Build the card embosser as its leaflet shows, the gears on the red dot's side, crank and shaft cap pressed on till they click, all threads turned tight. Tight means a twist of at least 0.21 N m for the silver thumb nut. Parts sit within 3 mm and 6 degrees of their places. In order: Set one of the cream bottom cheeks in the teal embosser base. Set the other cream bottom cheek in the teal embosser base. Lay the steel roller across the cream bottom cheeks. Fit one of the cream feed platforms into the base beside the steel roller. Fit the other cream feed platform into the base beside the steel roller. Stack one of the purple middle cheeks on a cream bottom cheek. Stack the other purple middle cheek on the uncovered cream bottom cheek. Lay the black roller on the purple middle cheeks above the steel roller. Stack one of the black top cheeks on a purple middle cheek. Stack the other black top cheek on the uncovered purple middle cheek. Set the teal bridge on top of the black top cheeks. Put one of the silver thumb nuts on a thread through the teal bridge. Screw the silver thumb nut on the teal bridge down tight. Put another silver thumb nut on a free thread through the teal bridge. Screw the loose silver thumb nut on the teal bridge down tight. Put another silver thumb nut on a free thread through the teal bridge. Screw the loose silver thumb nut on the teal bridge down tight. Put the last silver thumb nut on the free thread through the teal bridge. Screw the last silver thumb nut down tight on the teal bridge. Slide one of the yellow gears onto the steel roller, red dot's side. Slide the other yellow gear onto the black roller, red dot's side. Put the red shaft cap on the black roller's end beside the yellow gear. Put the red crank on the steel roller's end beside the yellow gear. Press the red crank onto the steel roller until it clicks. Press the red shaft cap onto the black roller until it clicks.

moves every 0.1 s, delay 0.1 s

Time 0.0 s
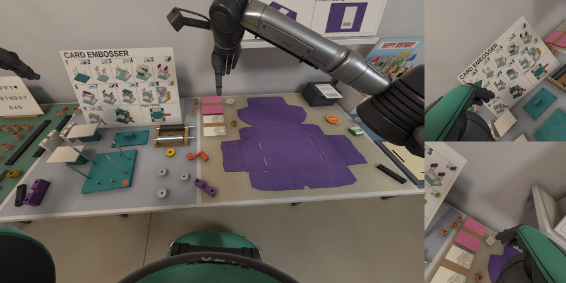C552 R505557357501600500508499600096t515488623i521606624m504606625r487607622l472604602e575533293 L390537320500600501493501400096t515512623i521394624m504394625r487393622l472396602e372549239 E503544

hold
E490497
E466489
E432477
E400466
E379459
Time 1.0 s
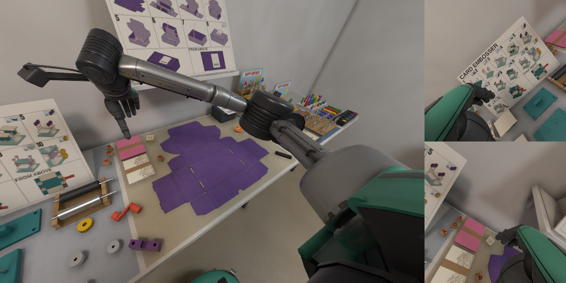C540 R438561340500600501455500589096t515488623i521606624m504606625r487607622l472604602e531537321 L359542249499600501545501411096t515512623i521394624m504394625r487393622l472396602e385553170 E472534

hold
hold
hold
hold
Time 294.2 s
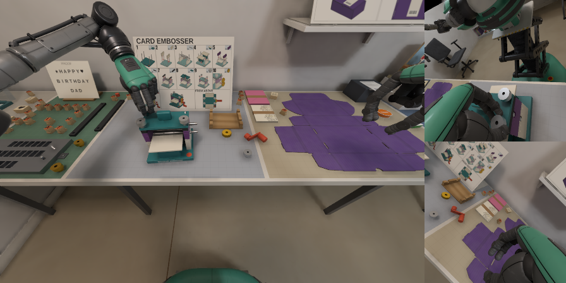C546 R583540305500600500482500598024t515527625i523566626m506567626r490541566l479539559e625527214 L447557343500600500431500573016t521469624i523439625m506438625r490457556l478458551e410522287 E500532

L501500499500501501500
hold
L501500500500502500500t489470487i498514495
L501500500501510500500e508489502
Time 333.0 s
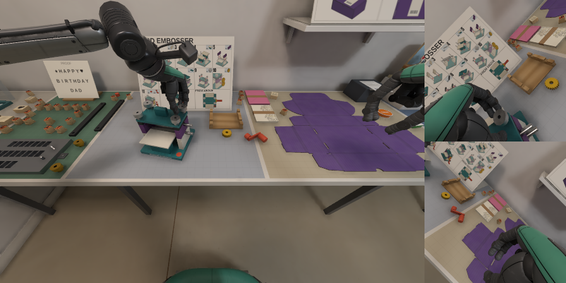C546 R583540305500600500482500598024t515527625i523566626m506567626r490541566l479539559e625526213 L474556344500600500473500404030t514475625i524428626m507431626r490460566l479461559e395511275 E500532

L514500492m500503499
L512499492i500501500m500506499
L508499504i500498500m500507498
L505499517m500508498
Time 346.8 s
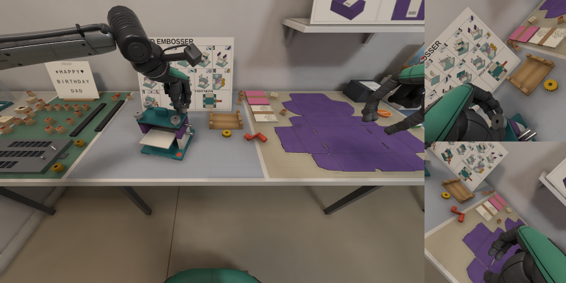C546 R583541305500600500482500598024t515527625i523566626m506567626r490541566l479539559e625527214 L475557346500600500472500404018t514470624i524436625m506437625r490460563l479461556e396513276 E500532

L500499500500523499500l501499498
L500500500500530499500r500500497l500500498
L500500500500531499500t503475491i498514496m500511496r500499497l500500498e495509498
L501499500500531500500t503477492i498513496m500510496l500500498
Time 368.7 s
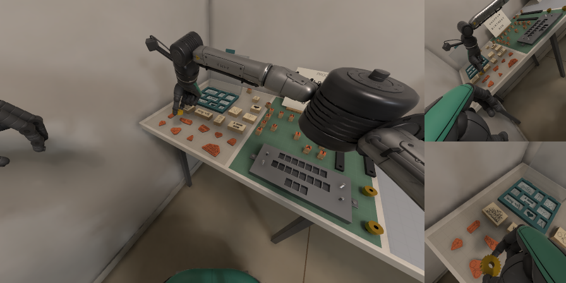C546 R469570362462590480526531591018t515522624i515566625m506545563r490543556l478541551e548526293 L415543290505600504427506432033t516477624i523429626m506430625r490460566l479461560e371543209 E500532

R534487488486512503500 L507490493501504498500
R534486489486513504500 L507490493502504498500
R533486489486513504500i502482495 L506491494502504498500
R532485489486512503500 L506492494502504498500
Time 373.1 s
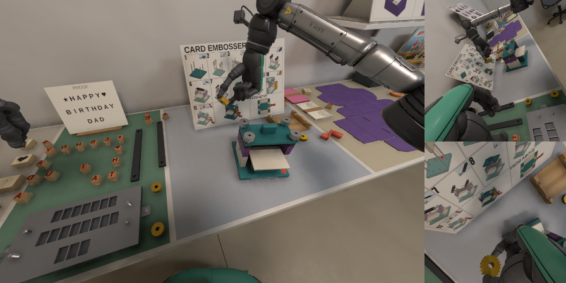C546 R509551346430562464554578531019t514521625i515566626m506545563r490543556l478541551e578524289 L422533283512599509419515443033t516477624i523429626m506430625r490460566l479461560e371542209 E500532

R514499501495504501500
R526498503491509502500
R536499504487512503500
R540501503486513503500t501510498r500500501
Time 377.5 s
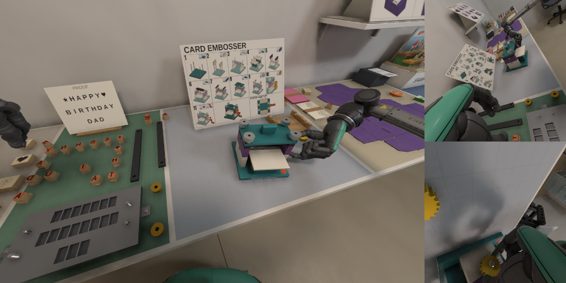C546 R560579322403521510506561421019t515521625i515566625m506545563r490543556l478541551e616541254 L422533283512599508419515443033t516477624i523429626m506430625r490460566l479461560e371542209 E500532

R495499500
R497499499
hold
hold
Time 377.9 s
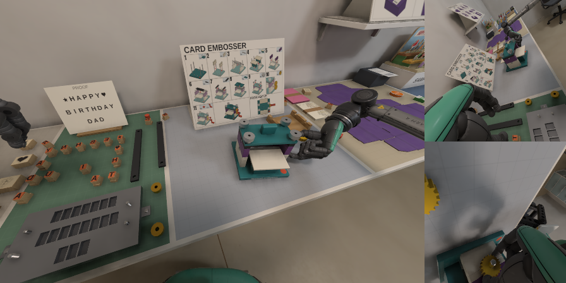C546 R558579322403521510505561421019t514521625i515566625m506545563r490543556l478541551e616541254 L422533283512599508419515443033t516477624i523429626m506430625r490460566l479461560e371542209 E500532

hold
Rt500505499i501495499
Rt499500500i500499500
Rt500499500i500501500
Rt500498500i500502500
Rt500498500i500502500
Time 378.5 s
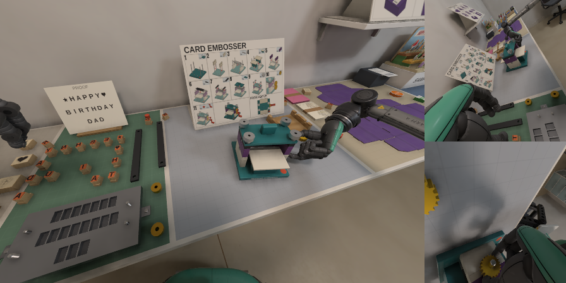C546 R558579321403521510505561421021t514519625i515567626m506545563r490543556l478541551e616541254 L422533283512599509419515443033t516477624i523429626m506430625r490460566l479461560e371542209 E500532

Rt500497500i500503500
Rt500494500i500509500m500499504r500499502l500499501
Rt501496500i500509500m500500506r500497504l500498505
Rm500500506r500498506
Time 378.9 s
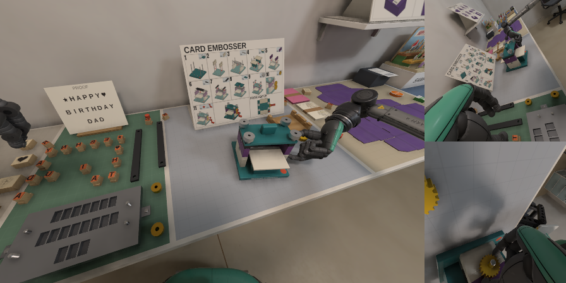C546 R558579321403521510505561421026t514516625i515571626m506544564r490543557l478541551e616541254 L422533283512599509419515443033t516477624i523429626m506430625r490460566l479461560e371542209 E500532

Rt501501500m500500506r500499503l500499503
Rm500499505r500500502l501500502
Rr500500502
R507498500l501500502e501495500
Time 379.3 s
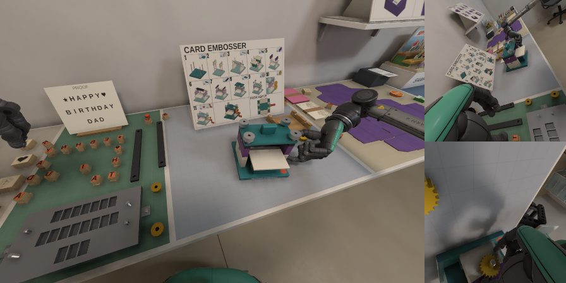C546 R558579321403521510505561421030t515515625i515578626m506543573r490540562l478539556e616541254 L422533283512599509419515443033t516477624i523429626m506430625r490460566l479461560e371542209 E500532

R521495498r500500502l500500502
R532493497498502500500r500500502
R536493497495506498500r500500502l500500502
R530493499492510497500r500500502
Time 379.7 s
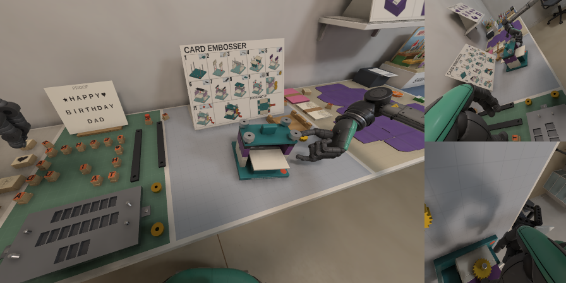C546 R567577321403522511504560420030t515515625i515578626m506543574r490540565l478539559e617539253 L422533283512599509419515443033t516477624i523429626m506430625r490460566l479461560e371542209 E500532

R522494502489513496500
R514497505488515495500
R510498507487515495500
R508498509487515496500
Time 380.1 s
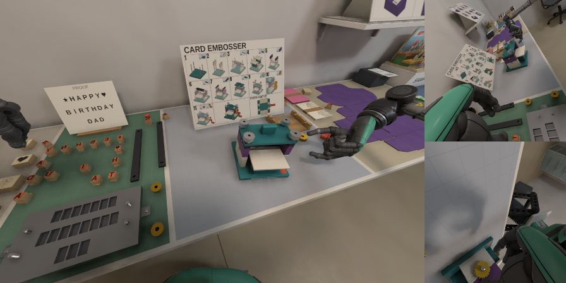C546 R576575322408530526491547412030t515515625i515578626m506543574r490540566l479539560e619538250 L422533283512599509419515443033t516477624i523429626m506430625r490460566l479461560e371542209 E500532

R507498512488515496500
R506499513488515495500
R505499513487515495500
R504500513487515495500
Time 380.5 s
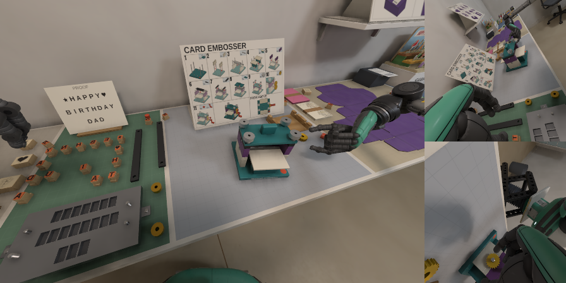C546 R579575328417542538474532409030t515515625i515578626m506543574r490540566l479539560e619537250 L422533283512599509419515443033t516477624i523429626m506430625r490460566l479461560e371542209 E500532

R504500514488515496500
R505501514488515496500
R505501515488515495500
R505502514488515495500
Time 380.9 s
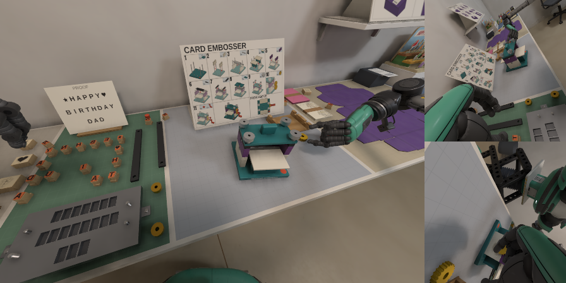C546 R582576334429554546456517412030t515515625i515578626m506543574r490540566l479539560e618537253 L422533283512599509419515443033t516477624i523429626m506430625r490460566l479461560e371542209 E500532

R505502514488515495500
R505503513488515495500
R506503513488515495500
R506504513488515496500
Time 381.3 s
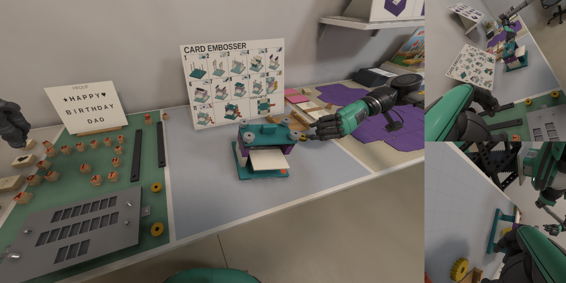C546 R585578340444567549439506421030t515515625i515578626m506543574r490540566l479539560e616537256 L422533283512599509419515443033t516477624i523429626m506430625r490460566l479461560e371542209 E500532

R505504512488514496500
R504503509491511497500
R502501504
hold
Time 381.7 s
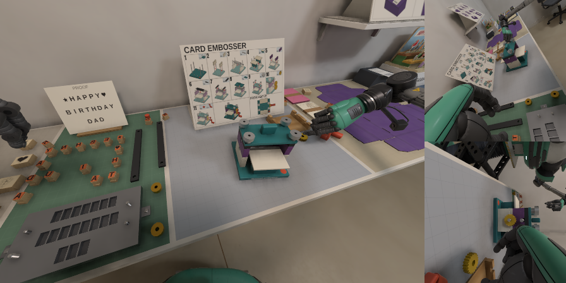C546 R587580344456577547426498433030t515515625i515578626m506543574r490540566l479539560e614537259 L422533283512599509419515443033t516477624i523429626m506430625r490460566l479461560e371542209 E500532

hold
hold
R498509501500501499500
R497519502
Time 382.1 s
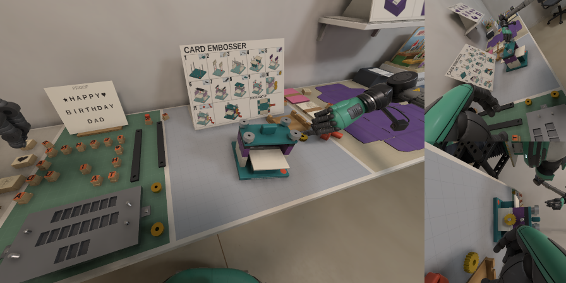C546 R587580344456576547426498433030t515515625i515578626m506543574r490540566l479539560e614537259 L422533283512599509419515443033t516477624i523429626m506430625r490460566l479461560e371542209 E500532

R496523503
R496520504e496503505
R497516503
R499511501
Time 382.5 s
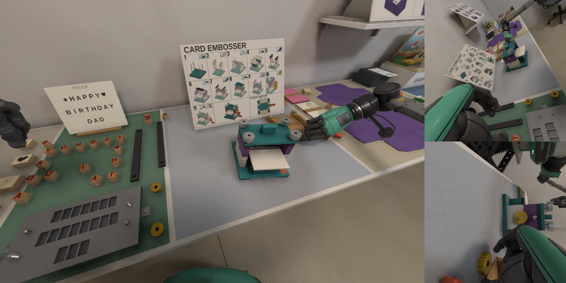C546 R586589345457577547425499434030t515515625i515578626m506543574r490540566l479539560e613538261 L422533283512599509419515443033t516477624i523429626m506430625r490460566l479461560e371542209 E500532

R500506500
hold
Rt501500499
Rt502500499
Rt501504500i500497500
R499500500t501505500i500494500
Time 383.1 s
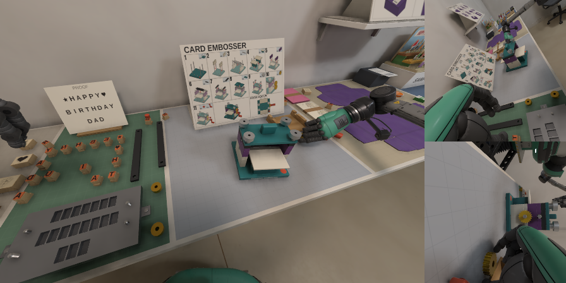C546 R586590346457577548425499434030t514515624i515578626m506543574r490540566l479539560e612539261 L422533283512599509419515443033t516477624i523429626m506430625r490460566l479461560e371542209 E500532

R499499500
Rt501505500i500494500
Rt501504500i500494500
R500499499t501504500i500494500
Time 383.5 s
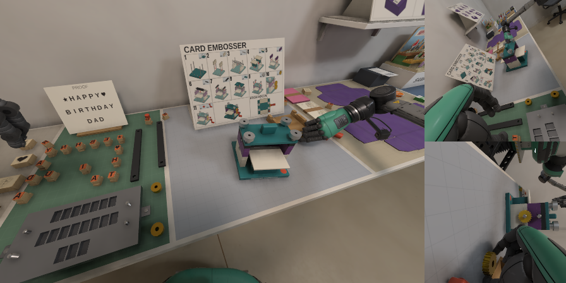C546 R586590346457577547425499434022t514520624i515571626m506543574r490540566l479539560e612539261 L422533283512599508419515443033t516477624i523429626m506430625r490460566l479461560e371542209 E500532

Rt501504500i500494500
Rt501501500i500496500
Rt501504499i501494498r500500499l500500499
Rt501509498i502490497m500500497r500500497l500500497
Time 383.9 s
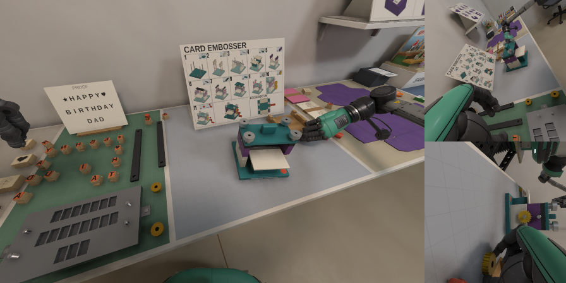C546 R586590345457577547425499434019t515521625i515567626m506543574r490540566l479539560e612539261 L422533283512599509419515443033t516477624i523429626m506430625r490460566l479461560e371542209 E500532

Rt501514497i502488496l501500497
Rm500500497r500500497
Rt501514497i501488497m500500497r500500497l501501497
R500497500t501514497m500500497
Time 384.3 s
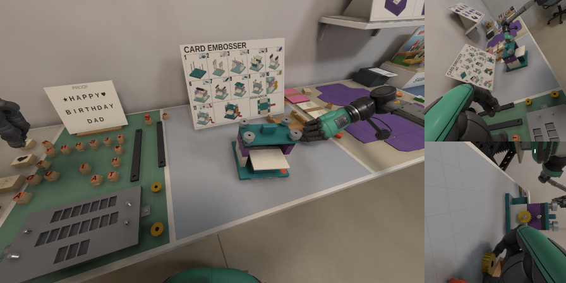C546 R586590345457577547425499434017t515522624i516566625m507543571r490540563l479539557e612539261 L422533283512599509419515443033t516477624i523429626m506430625r490460566l479461560e371542209 E500532

R500485500501499500500i502487496m500500497r500500497
R500473500503498500500t501514497i502486496m500500497r500500497l500500498
R500472499507494499500m500500497l500500498
R500479498511489498500t501515497i502486496m500500497r499501497l500500498
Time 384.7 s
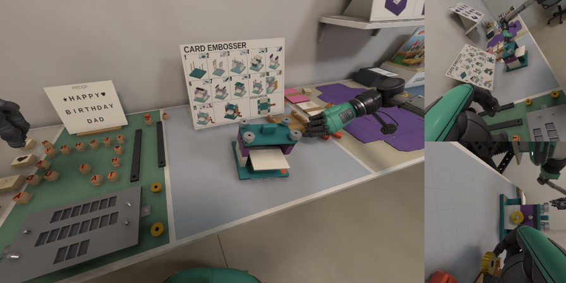C546 R586583345456576549426501432017t515523624i515566625m507543567r491540559l479540554e613537261 L422533283512599508419515443033t516477624i523429626m506430625r490460566l479461560e371542209 E500532

R500487498514486497500m500500497l500501498
R500493498515486497500i502485496m500501498
R499495498514486498500t501516497r500501499
R499495497514486498500t501516496i502484495m500501499r500502499l500501499
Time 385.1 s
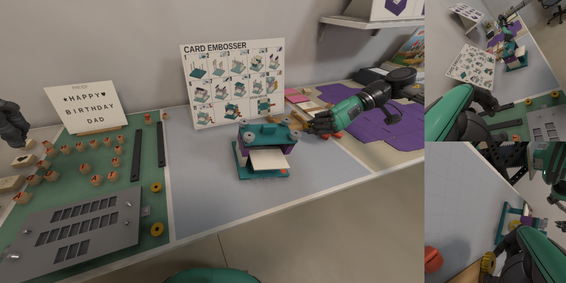C546 R585578345449567554441518421017t515523624i515566625m507544563r490541557l478541552e614535259 L422533283512599508419515443033t516477624i523429626m506430625r490460566l479461560e371542209 E500532

R498496497514486497500
R499497497514486497500t501516496i503483495
R499497496514486497500
R498497496514486497500
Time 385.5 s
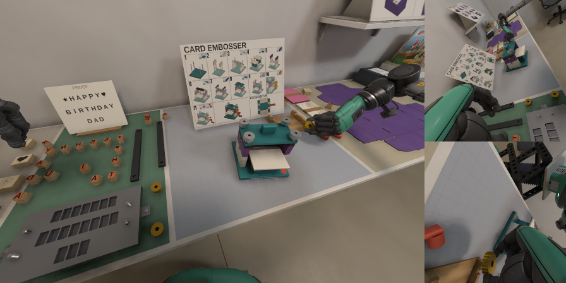C546 R584576344441559555459537417017t515523624i515566625m507545563r490543556l478542551e615535257 L422533283512599509419515443033t516477624i523429626m506430625r490460566l479461560e371542209 E500532

R497497496514486498500
R498497496514486498500
R498497496515487497500
R497497496515487497500
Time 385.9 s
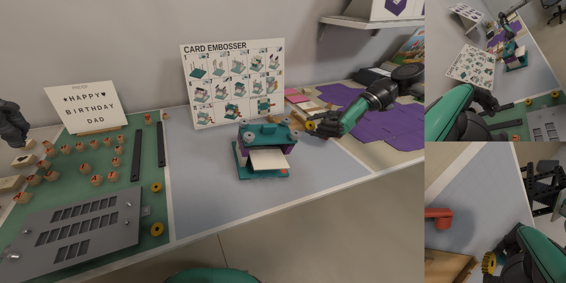C546 R583575342433551554475553419017t515523624i515566625m507545563r490543556l478542551e617535254 L422533283512599509419515443033t516477624i523429626m506430625r490460566l479461560e371542209 E500532

R497497495514486497500
R497498495514486497500
R497498496514486498500
R497498496514486498500
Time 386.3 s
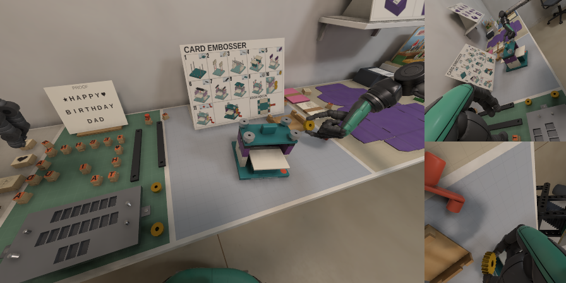C546 R581574340424543549495572430017t515523624i515566625m507545563r490543556l478542551e619534251 L422533283512599508419515443033t516477624i523429626m506430625r490460566l479461560e371542209 E500532

R496498495514486497500
R496498495514486497500
R497498495514486497500
R497498496514486497500
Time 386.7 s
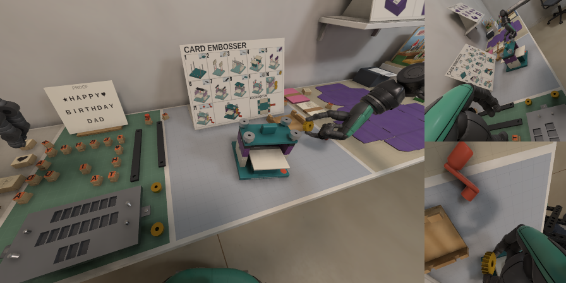C546 R580573338416537540511584447017t515523624i515566625m507545563r490543556l478542551e620534248 L422533283512599509419515443033t516477624i523429626m506430625r490460566l479461560e371542209 E500532

R497499496514487498500
R496499495514486498500
R496498495515486497500
R496498496515486497500
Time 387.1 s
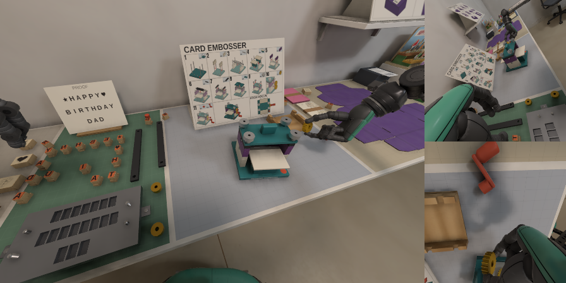C546 R578572336411533531522591465017t515523624i515566625m507545563r490543556l478542551e621534245 L422533283512599508419515443033t516477624i523429626m506430625r490460566l479461560e371542209 E500532

R496498496514487497500
R496498496514486498500
R496498496514486498500
R496498496514486497500
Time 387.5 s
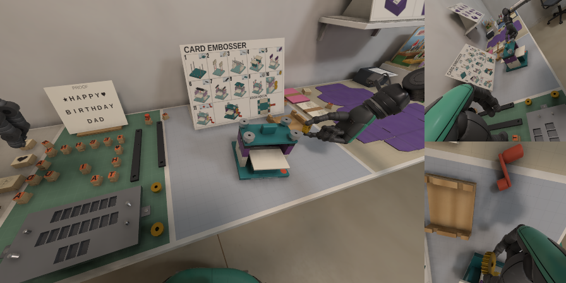C546 R576571334407532518531595494017t515523624i515566625m507545563r490543556l478542551e622534242 L422533283512599509419515443033t516477624i523429626m506430625r490460566l479461560e371542209 E500532

R496498495514487497500
R496498495515487497500
R496498496514486498500
R496498496514486498500
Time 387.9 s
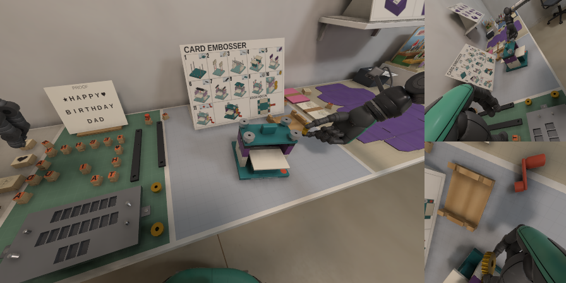C546 R574571332406533507534593516017t515523624i515566625m507545563r490543556l478542551e623533239 L422533283512599509419515443033t516477624i523429626m506430625r490460566l479461560e371542209 E500532

R496498496514486497500
R496498496515486497500
R495498497515486498500
R495498496514487498500
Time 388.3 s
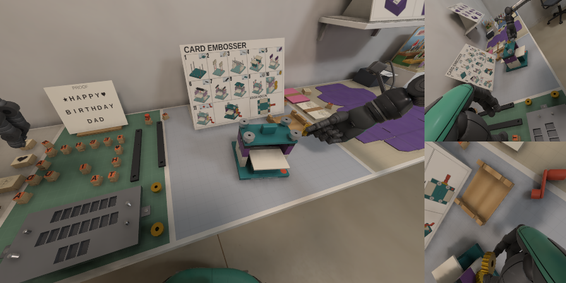C546 R572570330408537494531584545017t515523624i515566625m507545563r490543556l478542551e624533237 L422533283512599509419515443033t516477624i523429626m506430625r490460566l479461560e371542209 E500532

R496498496514487497500
R496497496514486497500
R495497496514486497500
R495498496514486498500
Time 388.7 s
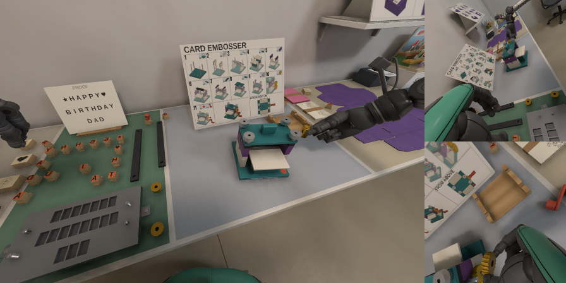C546 R571570328412544484523572566017t515523624i515566625m507545563r490543556l478542551e624533235 L422533283512599509419515443033t516477624i523429626m506430625r490460566l479461560e371542209 E500532

R496498496514486498500
R496498496514486498500
R496498495515487497500
R495498496515487497500
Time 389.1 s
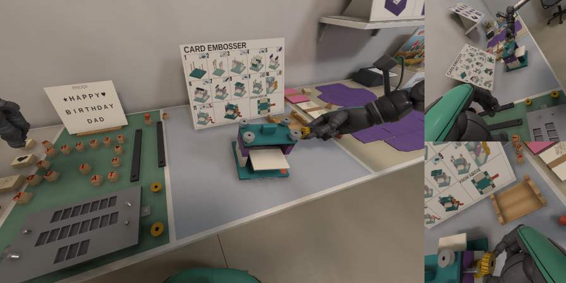C546 R569569326417550477512558581017t515523624i515566625m507545563r490543556l478542551e624533234 L422533283512599509419515443033t516477624i523429626m506430625r490460566l479461560e371542209 E500532

R496498496514487497500
R496499496512487498500
R497499497508492499500
hold
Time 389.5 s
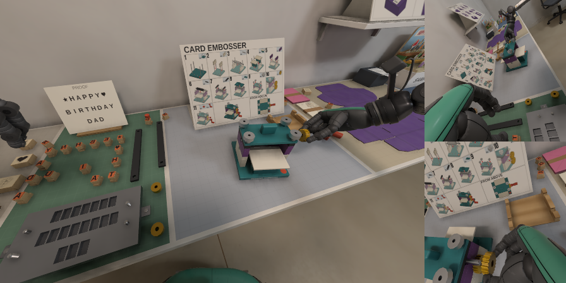C546 R568569324424559472496539592017t515523624i515566625m507545563r490543556l478542551e625532232 L422533283512599509419515443033t516477624i523429626m506430625r490460566l479461560e371542209 E500532

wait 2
R500500500
R498501499
R495502499t500516496
R494502498500501499500
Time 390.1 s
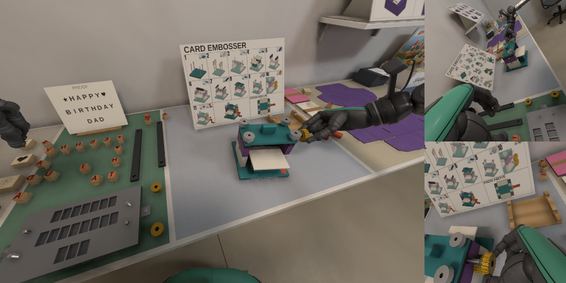C546 R567569324425560472496538592017t515523624i515566625m507545563r490543556l478542551e625532232 L422533283512599509419515443033t516477624i523429626m506430625r490460566l479461560e371542209 E500532

R495502498
R496501499
R496500500
R495500500
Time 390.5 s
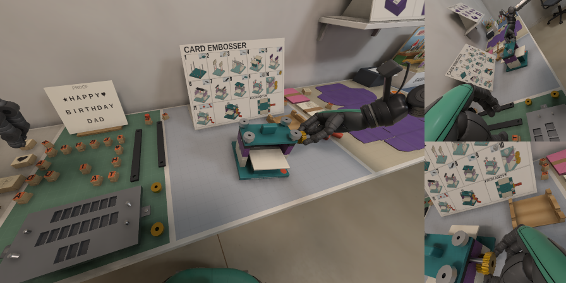C546 R565570323425560473497538593017t514524624i515566625m507545563r490543556l478542551e625532232 L422533283512599509419515443033t516477624i523429626m506430625r490460566l479461560e371542209 E500532

R495500500
R495500499
R494499499
R494499499
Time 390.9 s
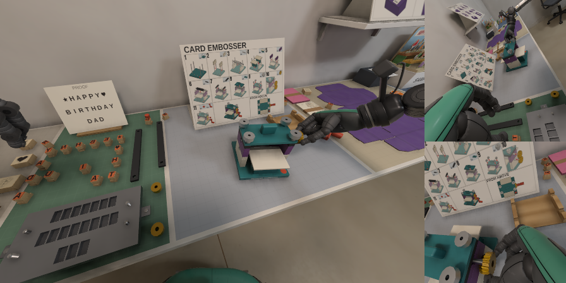C546 R563570323425560473497538593017t514524624i515566625m507545563r490543556l478542551e625532232 L422533283512599509419515443033t516477624i523429626m506430625r490460566l479461560e371542209 E500532

R494499500
R494500500
R494500499
R494500499
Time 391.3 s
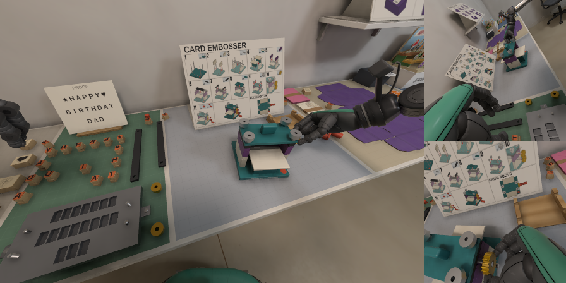C546 R560570323425560473497538593017t514524624i515566625m507545563r490543556l478542551e625533233 L422533283512599509419515443033t516477624i523429626m506430625r490460566l479461560e371542209 E500532

R495500499
R495500500
R496500500
Rt502516496
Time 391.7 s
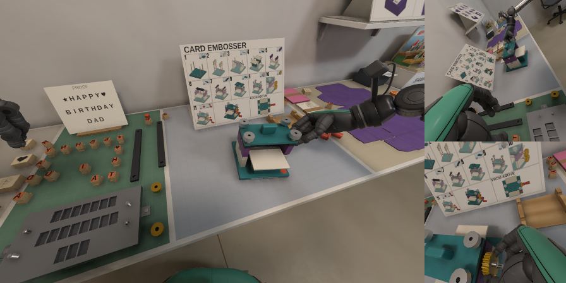C546 R558570323425560473497538593017t514524624i515566625m507545563r490543556l478542551e624533233 L422533283512599509419515443033t516477624i523429626m506430625r490460566l479461560e371542209 E500532

R499499499
hold
hold
R500500500
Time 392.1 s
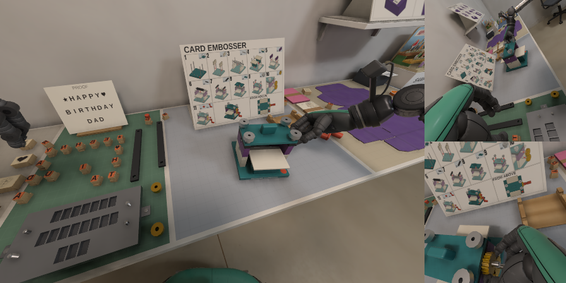C546 R557570323425560473497538593017t514524624i515566625m507545563r490543556l478542551e624533233 L422533283512599509419515443033t516477624i523429626m506430625r490460566l479461560e371542209 E500532

hold
R499500500500501500500
R497500500
R498500499500501499500
hold
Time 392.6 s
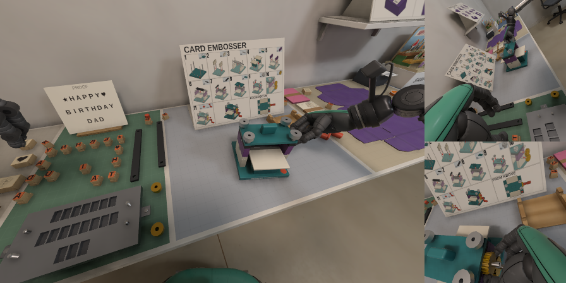C546 R557570323425560473498538593017t514524624i515566625m507545563r490543556l478542551e624533233 L422533283512599509419515443033t516477624i523429626m506430625r490460566l479461560e371542209 E500532

hold
R499500500
Rt503516496
hold
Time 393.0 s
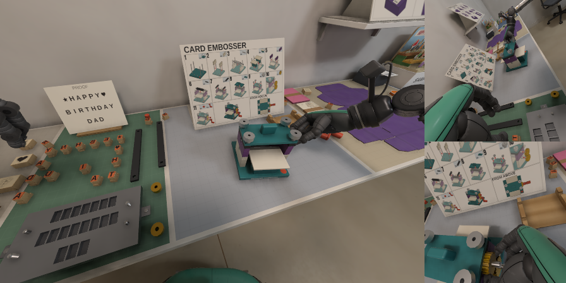C546 R557570323425561474498538593016t514524624i515566625m507545563r490543556l478542551e624533233 L422533283512599509419515443033t516477624i523429626m506430625r490460566l479461560e371542209 E500532

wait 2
Rt502508499i501492498
Rt500501500i500499500
Rt500499500i500501500
Rt500498500i500502500
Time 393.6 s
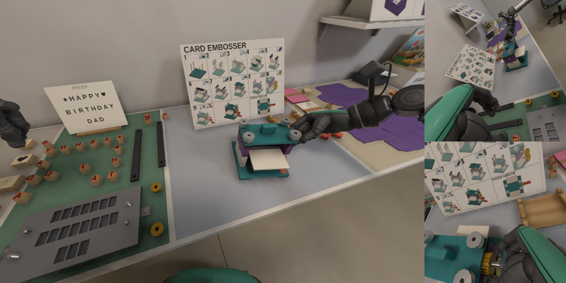C546 R557570323425561474498538593017t514523624i515566625m507545563r490543556l478542551e624533233 L422533283512599509419515443033t516477624i523429626m506430625r490460566l479461560e370542209 E500532

Rt500498500i500502500
Rt500497500i500503500
Rt501495500i500507500m500499504r500499504l500499503
Rt502494500i500508500m500498507
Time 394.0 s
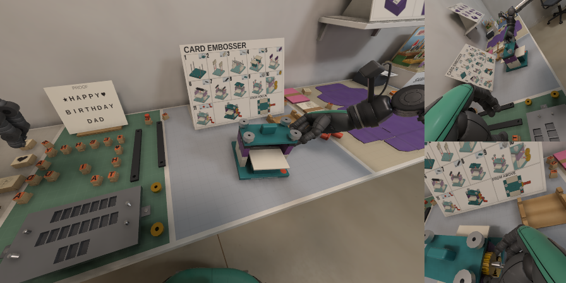C546 R557570323425561474498538593021t513521624i515569625m507545563r490543556l478542551e624533233 L422533283512599509419515443033t516477624i523429626m506430625r490460566l479461560e370542209 E500532

Rt503495501i500508500m500498508r500498507l501498506
Rt503496501i500503500m500500506l500499503
R505495501t504497501i500499500m499501505r500501503l500500503
R514487505r500500502l500500502
